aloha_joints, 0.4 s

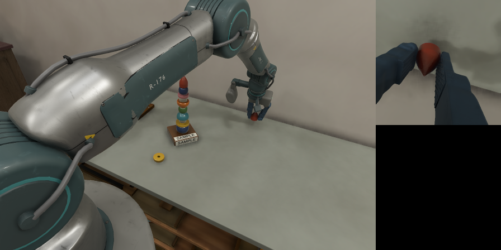R joints 15 70 57 10 34 -23, 817 -179 833, 35 1 -94, -3 100 0, 29. Torso joints 232. Base. Camera -17 -240 1352, 73 32 -60, 42 -90 4
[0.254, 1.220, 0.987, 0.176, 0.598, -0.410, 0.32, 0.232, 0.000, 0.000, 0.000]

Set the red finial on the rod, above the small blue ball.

[0.148, 1.068, 1.202, 0.216, 0.544, -0.491, 0.00, 0.232, 0.000, 0.000, 0.000]
